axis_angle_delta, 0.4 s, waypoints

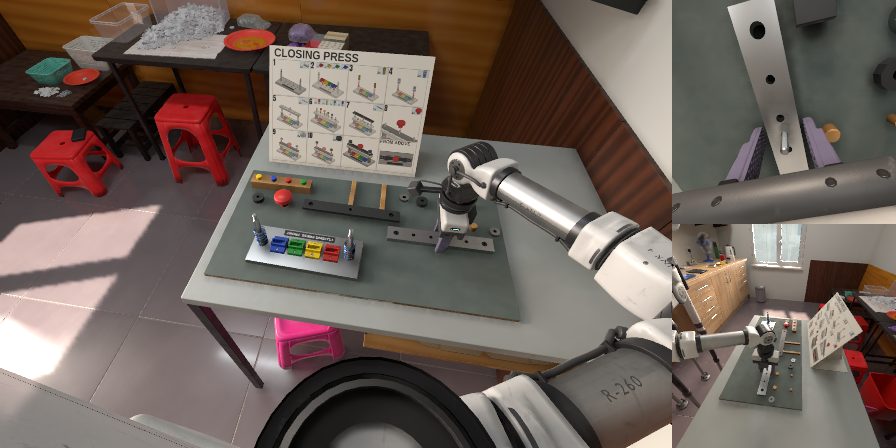R 726 -84 821, 0 0 -100, 99 14 0, 46. Base. Camera 243 22 1414, 60 18 -78, 29 -96 0

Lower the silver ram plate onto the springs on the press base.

position: 0.0 0.0 0.0; rotation: -0.06 -0.01 -1.00 0.5; gripper: 2.4
base: 0.1 0.1 0.0
